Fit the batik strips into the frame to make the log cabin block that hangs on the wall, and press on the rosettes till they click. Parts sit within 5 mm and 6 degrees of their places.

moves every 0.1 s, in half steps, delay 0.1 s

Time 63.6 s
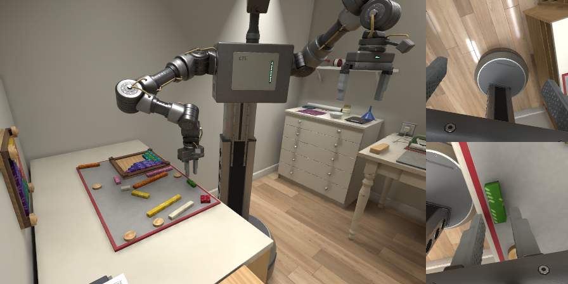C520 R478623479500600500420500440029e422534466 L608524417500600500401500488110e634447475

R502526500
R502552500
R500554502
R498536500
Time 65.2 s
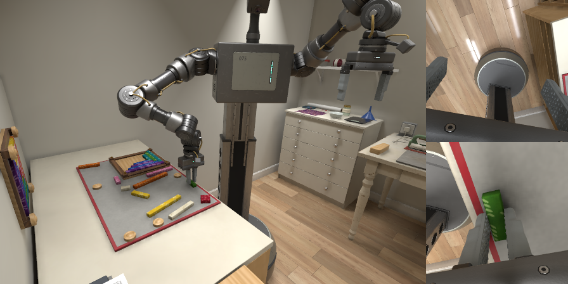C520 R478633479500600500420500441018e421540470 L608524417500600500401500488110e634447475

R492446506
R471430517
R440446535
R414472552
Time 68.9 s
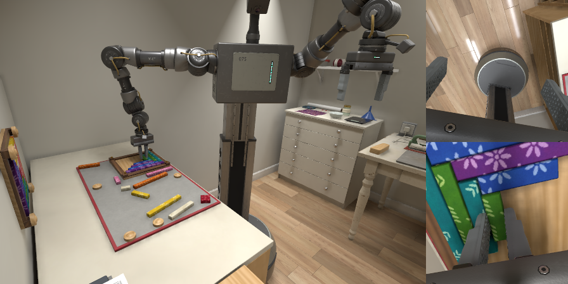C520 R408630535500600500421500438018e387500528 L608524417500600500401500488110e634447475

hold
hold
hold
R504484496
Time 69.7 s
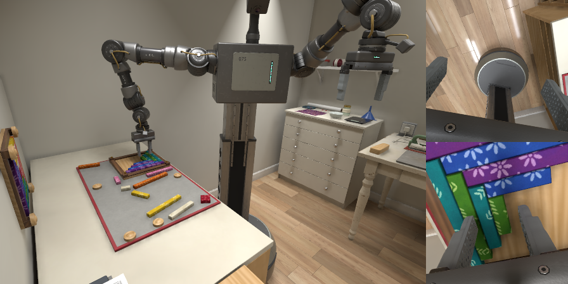C520 R412623531500600500420500440048e388494531 L608524417500600500401500488110e634447475

R576494420500516500500
R580500416500516500500
R580502416500514500500
R580500418500514500500
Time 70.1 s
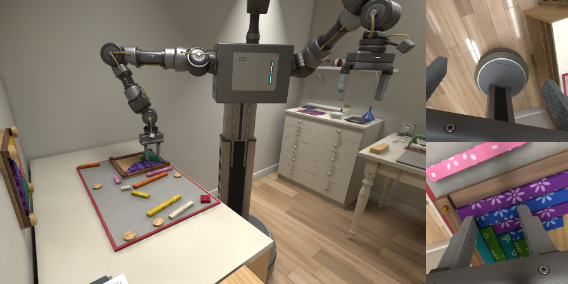C520 R425621518500600500415500448048e388499527 L608524417500600500401500488110e634447475

R580500420500516500500
R582500418500516500500
R580500418502516500500
R580500418502516500500e545574388
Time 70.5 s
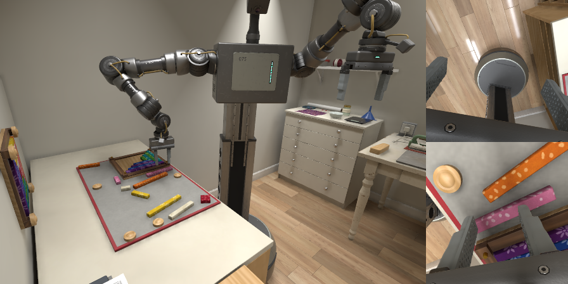C520 R443621500500600500409500458048e390514513 L608524417500600500401500488110e634447475

R578500420502516500500e555560383
R578500420500516502500
R580500420500516502500
R582500420500516500500e577530390
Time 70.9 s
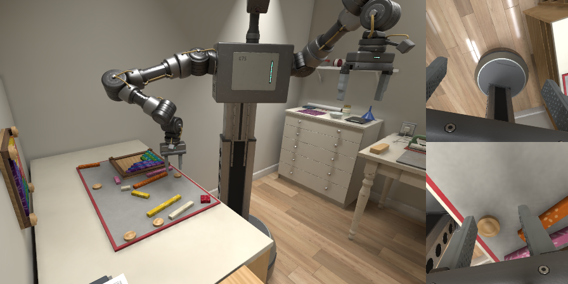C520 R459621484500600500405500468048e401527491 L608524417500600500401500488110e634447475

R580500420500514500500e579510394
R580500418500514500500e585494396
R580500418500516500500e589484402
R580502418500516500500e588482412
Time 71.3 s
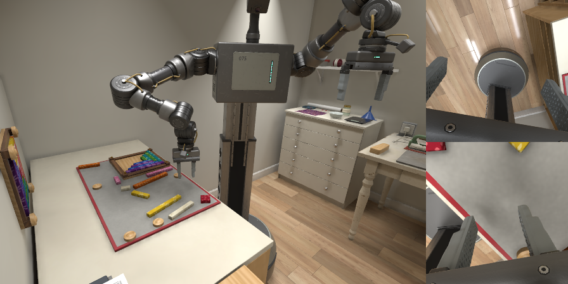C520 R476621468500600500403500478048e417530470 L608524417500600500401500488110e634447475

R580502418500516500500e589488426
R574506424500514500500e579500444
R563510437500514500500
R544510456500512500500
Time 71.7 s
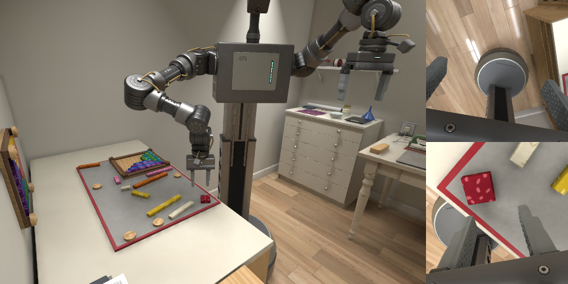C520 R492622452500600501401500488048e434528455 L608524417500600500401500488110e634447475

R521504479
hold
hold
hold
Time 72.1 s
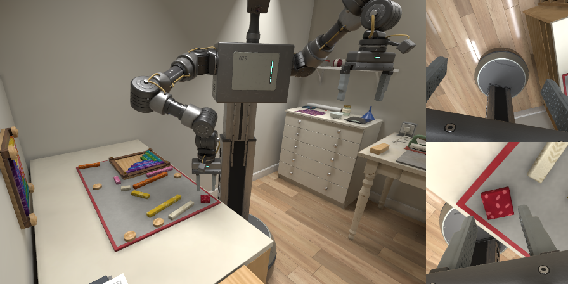C520 R496623448500600501400500492048e441529451 L608524417500600500401500488110e634447475

hold
hold
R500528502498500500500
R500554502
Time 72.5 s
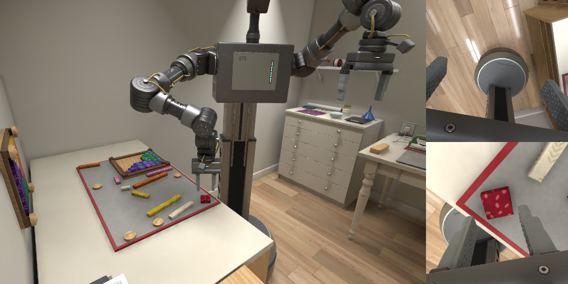C520 R496623448500600501400500492048e440529452 L608524417500600500401500488110e634447475

R498556502
R498536500
R500518500
hold
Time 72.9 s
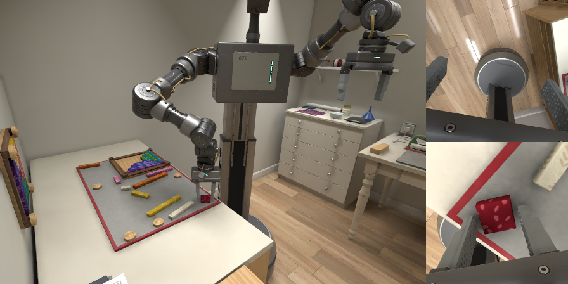C520 R495632448500600500400500492048e441535453 L608524417500600500401500488110e634447475

hold
hold
hold
R500500500500500500460
R500500500500500500460
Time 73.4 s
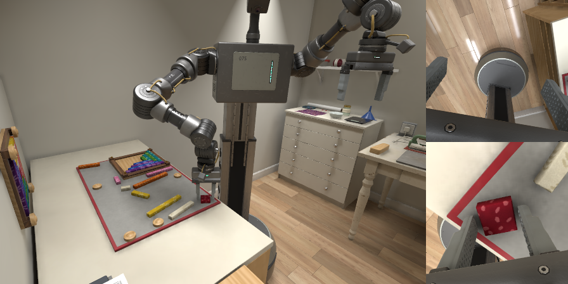C520 R496633448500600500400500492048e441536453 L608524417500600500401500488110e634447475

R500500500500500500460
R500500502500500500490
R496480504500500500490
R492444508500500500490
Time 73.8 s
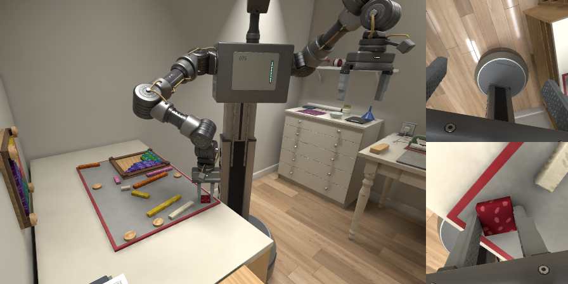C520 R496633448500600500400500492038e441536453 L608524417500600500401500488110e634447475

R475430521500506500500
R450446544500516500500
R429472563502524500500
R415490574502526500500
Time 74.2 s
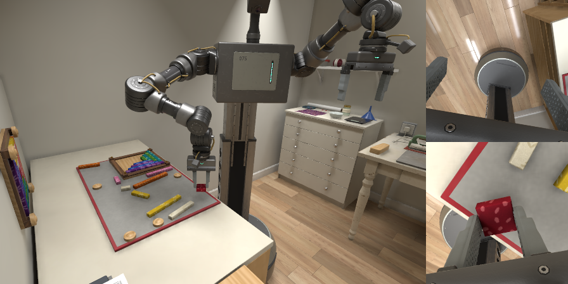C520 R491622453500600499400500497038e435530455 L608524417500600500401500488110e634447475

R414498576502524500500
R414500578500524500500e415486574
R414500578500526500500
R416500576500526500500
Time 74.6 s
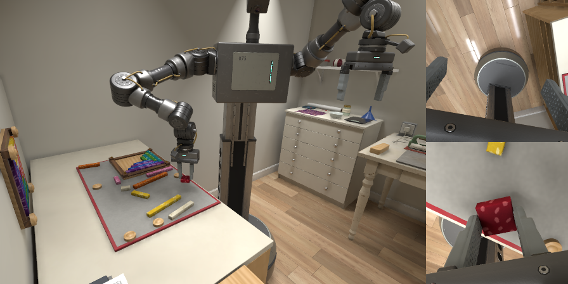C520 R471621469500600500401500516038e417528468 L608524417500600500401500488110e634447475

R414500576500526500500
R414500578500526500500
R414500578500526500500
R414500578500524500500
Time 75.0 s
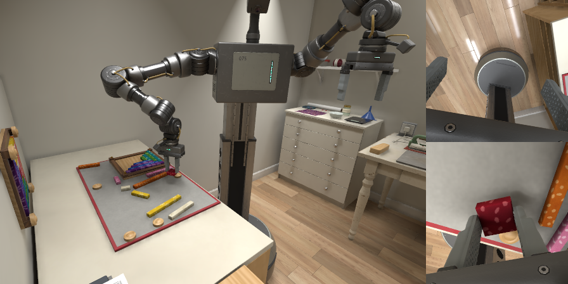C520 R454621484500600500406500534038e401523488 L608524417500600500401500488110e634447475

R414500576500524500500
R416498576500526500500
R416498576500526500500
R414500576500526500500
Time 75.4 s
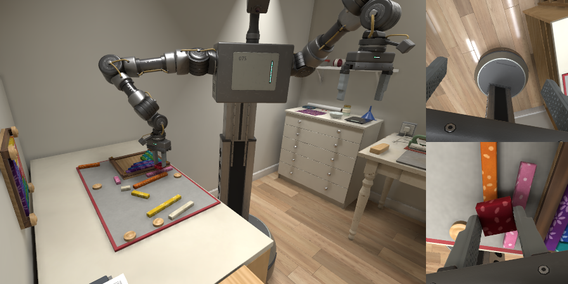C520 R437621499500600500414500550038e390513511 L608524417500600500401500488110e634447475

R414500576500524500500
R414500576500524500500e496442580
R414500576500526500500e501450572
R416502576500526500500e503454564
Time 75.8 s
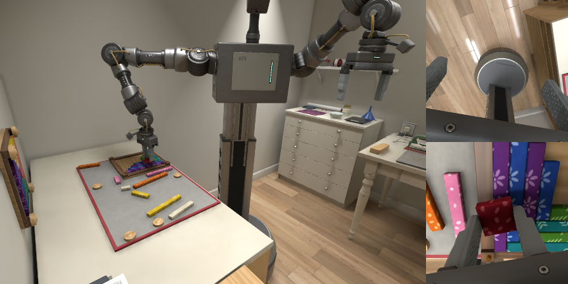C520 R419621514500600500423500564038e387500529 L608524417500600500401500488110e634447475

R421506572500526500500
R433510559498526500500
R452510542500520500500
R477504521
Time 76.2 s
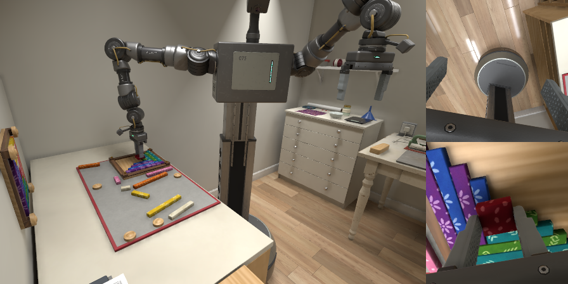C520 R404623527501600499436501577038e388493538 L608524417500600500401500488110e634447475

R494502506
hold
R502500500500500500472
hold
